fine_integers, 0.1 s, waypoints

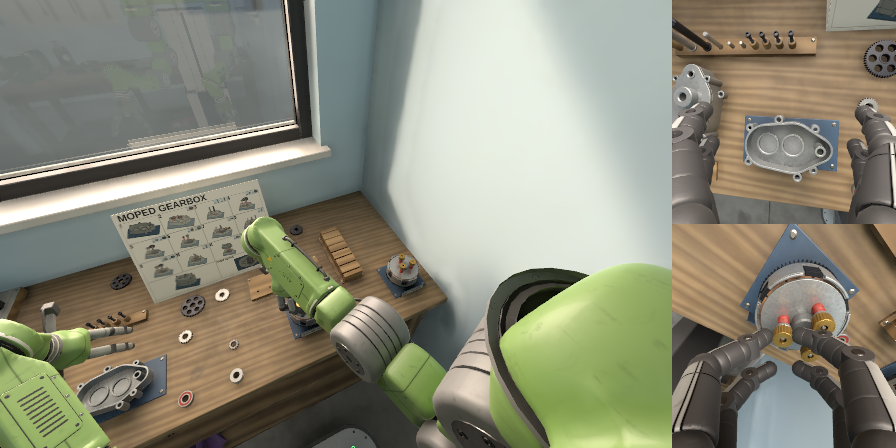R 454 -88 105, -24 -20 -95, 63 -78 0, 16, tips 18 -17 147, 18 15 147, -18 15 146, -18 -15 146. L 512 394 165, 40 14 -91, 3 -99 -15, 126, tips 18 74 147, 18 -74 147, -18 -74 147, -18 74 147. Base. Camera 107 -31 776, 64 -28 -72, -41 -91 0
45357,-8752,10541,28301,9943,-4567,1603,1819,-1707,14650,1842,1496,14655,-1842,1536,14628,-1842,-1526,14635,51165,39400,16463,-29303,62,-6087,12610,1842,7398,14658,1842,-7407,14654,-1842,-7407,14654,-1842,7405,14655,0,0,0

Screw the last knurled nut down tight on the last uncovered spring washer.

45000,-8211,10472,30483,3261,-4947,0,1819,-407,14050,1842,-404,13755,-1842,-265,13728,-1842,274,13735,51138,39310,16533,-29295,62,-6084,12610,1842,7401,14657,1842,-7409,14653,-1842,-7409,14653,-1842,7408,14653,-23,-2,-9
